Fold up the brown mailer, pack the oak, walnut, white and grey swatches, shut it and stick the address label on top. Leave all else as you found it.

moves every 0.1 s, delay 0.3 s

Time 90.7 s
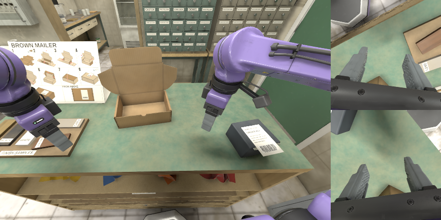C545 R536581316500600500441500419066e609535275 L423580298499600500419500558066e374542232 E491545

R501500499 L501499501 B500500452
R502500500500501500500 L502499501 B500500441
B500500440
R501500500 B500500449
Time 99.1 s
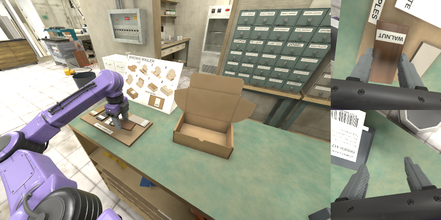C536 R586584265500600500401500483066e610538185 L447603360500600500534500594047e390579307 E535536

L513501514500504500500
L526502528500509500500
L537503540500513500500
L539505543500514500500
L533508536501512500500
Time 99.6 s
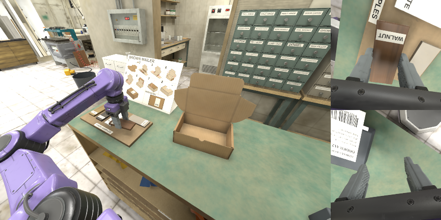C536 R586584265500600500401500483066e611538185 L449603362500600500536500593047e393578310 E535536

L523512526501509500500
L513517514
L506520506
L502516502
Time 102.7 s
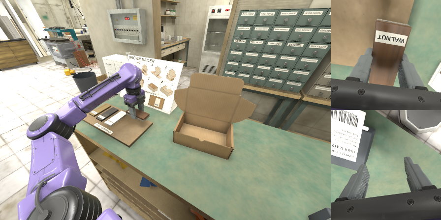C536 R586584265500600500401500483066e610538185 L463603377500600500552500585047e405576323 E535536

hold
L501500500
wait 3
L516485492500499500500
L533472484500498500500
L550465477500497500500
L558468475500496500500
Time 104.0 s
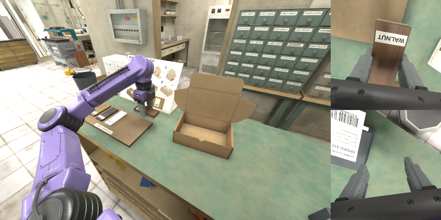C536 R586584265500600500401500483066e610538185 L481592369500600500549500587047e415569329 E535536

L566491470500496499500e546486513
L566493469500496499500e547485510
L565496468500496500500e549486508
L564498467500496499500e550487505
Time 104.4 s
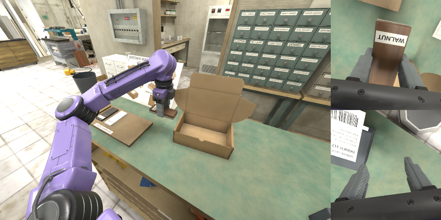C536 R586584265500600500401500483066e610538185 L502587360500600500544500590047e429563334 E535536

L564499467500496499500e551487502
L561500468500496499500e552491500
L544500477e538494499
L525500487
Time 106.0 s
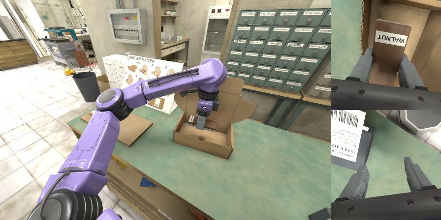C536 R586584265500600500401500483066e610538184 L537595348500600500538500592047e456561336 E535536

L500542500
L500534500
L500525500
L500514499
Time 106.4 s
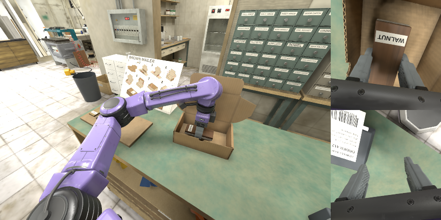C536 R586584265500600500401500483066e610538184 L537610348500600500538500592047e455571338 E535536

L500507499500500500515
hold
L500500500
hold
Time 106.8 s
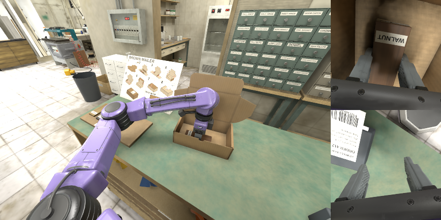C536 R586584265500600500401500483066e610538185 L537617348500600500538500592049e454574339 E535536

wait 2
L500480500
L500460500e504480497
L500442500e506470495
L498438500e507469494
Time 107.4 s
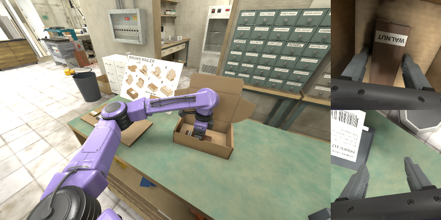C536 R586584265500600500401500483066e610538185 L537616348500600500538500592062e455574339 E535536

L492444503500498500500
L482453508500495500500
L465470516500490500500
L449483523500485500500
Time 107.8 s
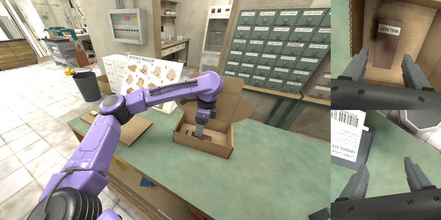C536 R586584265500600500401500483066e610538185 L536597349500600500538500593062e456564337 E535536

L438494528500481500500e449500497
L433498530500479500503e446505495
L432500531500479501500e447508492
L431501530499479501500e451508490
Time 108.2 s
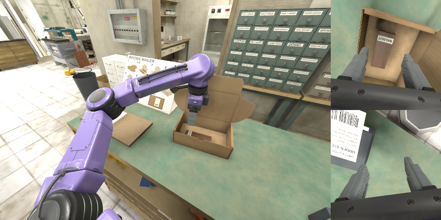C536 R586584265500600500401500483066e610538185 L523589355501600500524500597062e445559336 E535536

L431501530499479501500
L431501530499479500500
L430501529500479501500
L430502528500479501500
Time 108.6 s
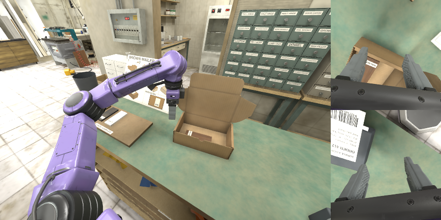C536 R586584265500600500401500483066e610538185 L501589364501600500501500600065e428562333 E535536

L430503525500480501500
L429505523500480501500
L428506520500480501500e468517482
L427507518500480501500e471519483
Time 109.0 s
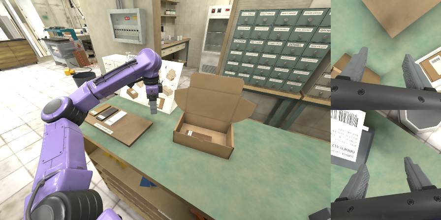C536 R586584265500600500401500483066e610538185 L478589374501600500478501597065e415564328 E535536

L427507517500480501500
L427507517500480501500
L427508516500480501500
L427507516500480501500
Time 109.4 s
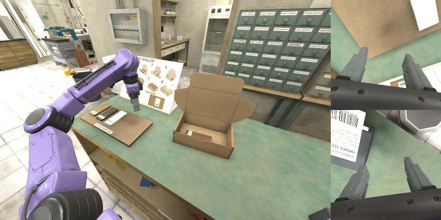C536 R586584265500600500401500483066e610538185 L455591380501600500457501590065e405570322 E535536

L427507516500480501500
L427506517501480501500
L428504519501480501500
L428502521501480501500
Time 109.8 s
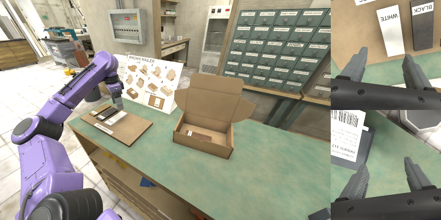C536 R586584265500600500401500483066e610538185 L431594385501600499438501578065e399574317 E535536

L429499524500479501500
L433498524500480501500
L453497518500486501500
L474498510501492501500
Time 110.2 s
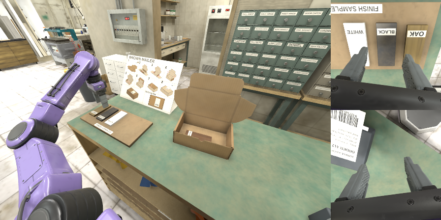C536 R586584265500600500401500483066e610538185 L408595392501600500422501562065e398574316 E535536

hold
hold
hold
hold
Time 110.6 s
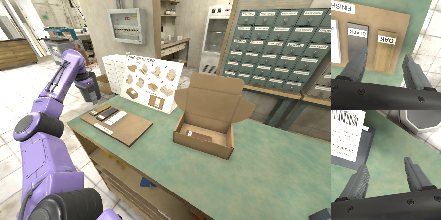C536 R586584265500600500401500483066e610538184 L396594396501600499414501552065e401571319 E535536

L505517507
L510533513500501500500
L513546518
L513546518
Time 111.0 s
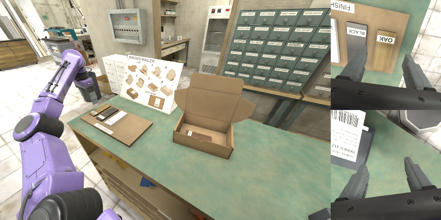C536 R586584265500600500401500483066e610538185 L396595397500600500414500551065e401571319 E535536

L509538512
L505528506
L502517502
hold
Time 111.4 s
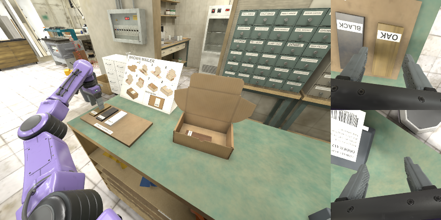C536 R586584265500600500401500483066e610538184 L400609402500600499415500552065e403573320 E535536

hold
hold
hold
L500499499500500500478
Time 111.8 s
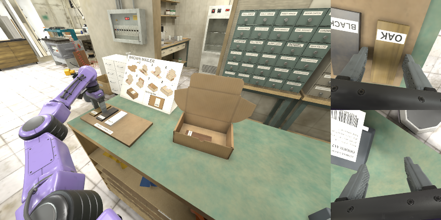C536 R586584265500600500401500483066e610538185 L401614402500600500415500552065e402575320 E535536

hold
hold
L500500500
L500494500500500500495
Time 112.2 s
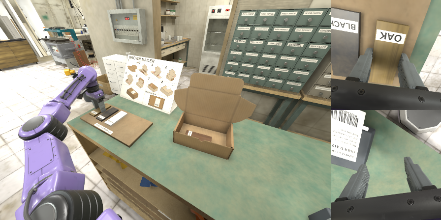C536 R586584265500600500401500483066e610538185 L400614402500600500415500552047e402575320 E535536

L500484500
L500474500
L500469500
L501473500
L501483500
hold
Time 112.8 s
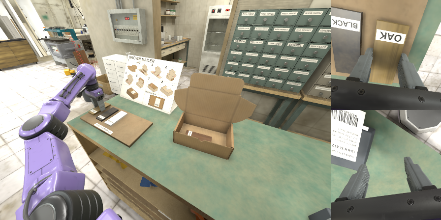C536 R586584265500600500401500483066e610538185 L400609402500600500415500552047e403573321 E535536

L500498500
hold
hold
L515500491
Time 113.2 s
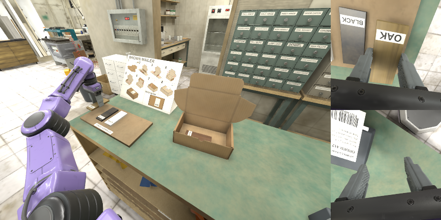C536 R586584265500600500401500483066e610538185 L401603402500600500415500552047e405571322 E535536

L529501481
L542501473
L545501469
L547502469
L546502469
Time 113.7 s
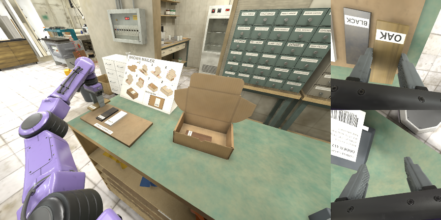C536 R586584265500600500401500483066e610538184 L406603399500600501415499552047e400574318 E535536

L546503470499499499500
L542504472
L533508478
L523512485
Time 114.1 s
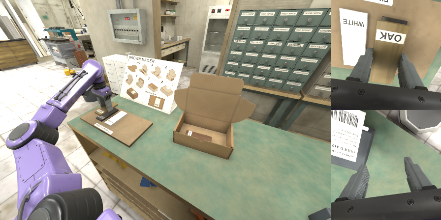C536 R586584265500600500401500483066e610538185 L420604390500600501415499552047e396577314 E535536

L512517492
L505519497
L501515499
L500509500500500500514
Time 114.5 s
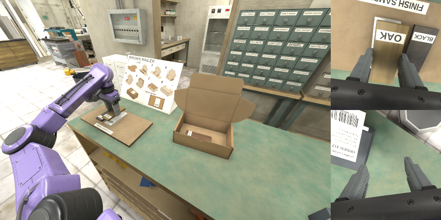C536 R586584265500600500401500483066e610538185 L431606383500600500414500551047e394579312 E535536

hold
hold
hold
L500501500
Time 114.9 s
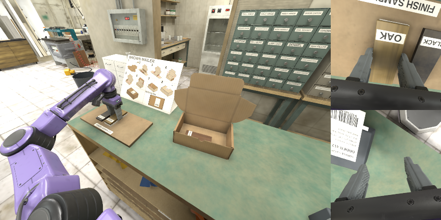C536 R586584265500600500401500483066e610538185 L432611382500600500414500551061e394580311 E535536

L500505500
L500509500
L500508500
hold
hold
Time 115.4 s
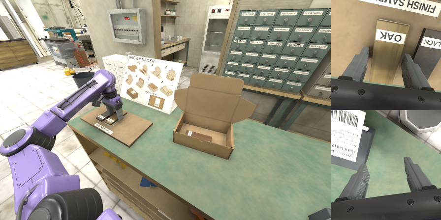C536 R586584265500600500401500483066e610538185 L431612382500600500414500551061e394580311 E535536

hold
L500500499500500500482
hold
hold
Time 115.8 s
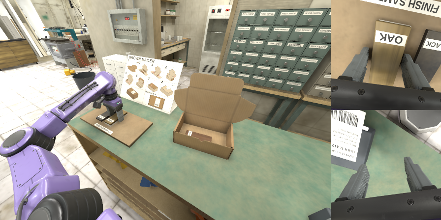C536 R586584265500600500401500483066e610538185 L431613382500600500414500551061e393580311 E535536

L500500500
L500499500
L500490500500500500494
L500480500
L500470500
L500469500
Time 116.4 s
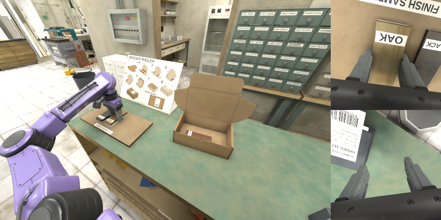C536 R586584265500600500401500483066e610538185 L431613382500600500414500551047e393580311 E535536

L501477500
hold
L500496500
hold
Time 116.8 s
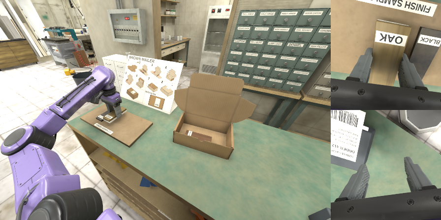C536 R586584265500600500401500483066e610538185 L431605382500600500414500551047e395578313 E535536

hold
hold
L520487492500508500500
L539475485500516500500
L558468479500523500500
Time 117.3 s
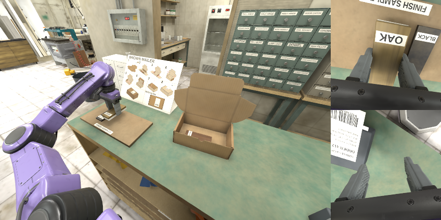C536 R586584265500600500401500483066e610538185 L431603382500600500414500551047e395578313 E535536

L566470477500525500500
L570477478500527500500
L571482479500527500500
L572486480499528500500
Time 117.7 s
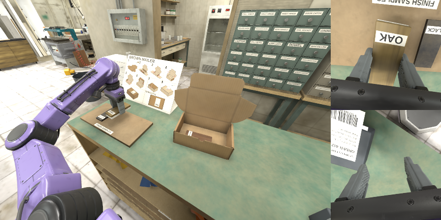C536 R586584265500600500401500483066e610538185 L444596378500600500424500565047e399574317 E535536

L574488480499528500500
L574490479500528499500e538480522
L574491477500528499500e540484521
L573493475500529499500e544487521
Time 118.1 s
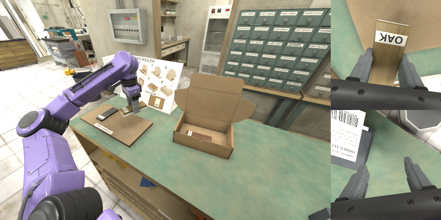C536 R586584265500600500401500483066e611538185 L466590371499600500447500585047e408566323 E535536

L573495474500529499500
L572497472500529499500
L572498469500529499500
L571499468500529499500e553493513
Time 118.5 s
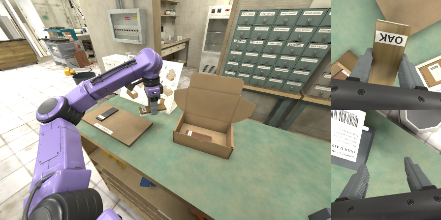C536 R586584265500600500401500483066e610538185 L490587364499600500476500597047e422560330 E535536

L571500467500529499500e557496511
L571500467500529499500e560499508
L567500469499528499500e559499504
L549500477499521499500
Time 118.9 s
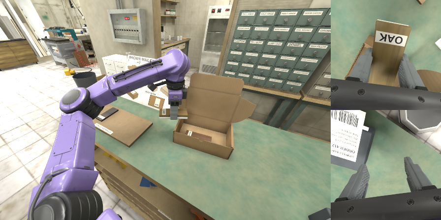C536 R586584265500600500401500483066e610538185 L513586354499600500509500600047e439557334 E535536

L527500487
hold
hold
hold
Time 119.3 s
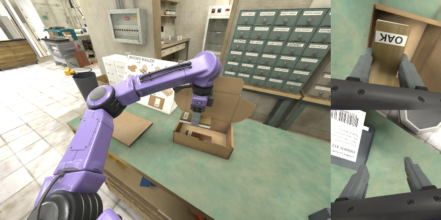C536 R586584265500600500401500483066e610538185 L533587345499600500537501593047e454557335 E535536

hold
hold
L505511506
L509523512
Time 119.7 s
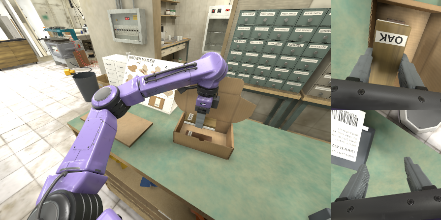C536 R586584265500600500401500483066e611538184 L534587345500600499539500592047e455557335 E535536

L510537513
L507544509e502528507
L503547504e497530507
L500545501e495529506
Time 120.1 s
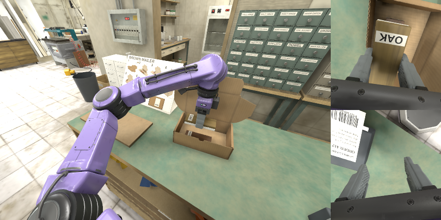C536 R586584265500600500401500483066e611538185 L536591347500600499539501592047e456560336 E535536

L500538500e495522504
L500529500e497517503
L500517500
L500508500501500500515
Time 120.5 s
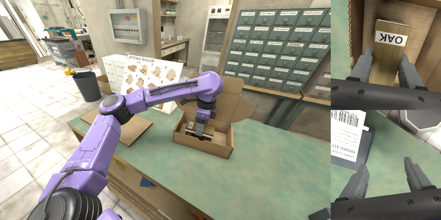C536 R586584265500600500401500483066e610538185 L537605348500600499538501592047e455569338 E535536

hold
hold
hold
L500497500
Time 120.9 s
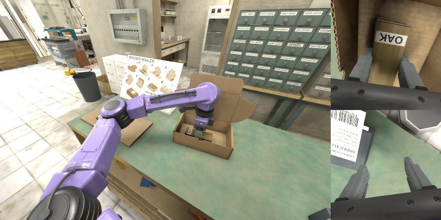C536 R586584265500600500401500483066e610538185 L537612348500600500539500592062e455572339 E535536

L500481500
L500464500
L499449499e504471494
L497446497500499500500e504470493
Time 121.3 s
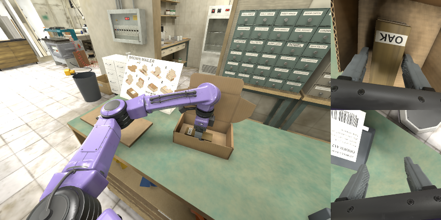C536 R586584265500600500401500483066e610538184 L537611348500600500539500592062e455571338 E535536

L489452490500494500500e494472493
L478462481500489500500e479473493
L464474470500482500500e463477493
L453483460499477500503e452481492
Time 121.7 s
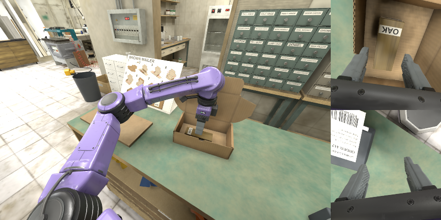C536 R586584265500600500401500483066e610538185 L536594347500600500537500593062e456561337 E535536

L446489455499474500500e446485489
L444491453499472501500e444487486
L443492452499472501500e445490482
L447493454499473501500e450492481
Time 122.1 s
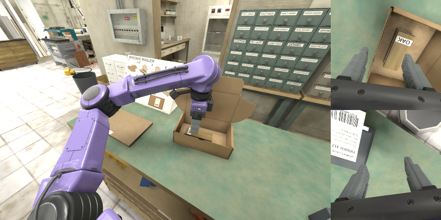C536 R586584265500600500401500483066e610538185 L523587337501600501515499599065e442555334 E535536

L461495466499481501500
L479498481499489501500
hold
L499501499
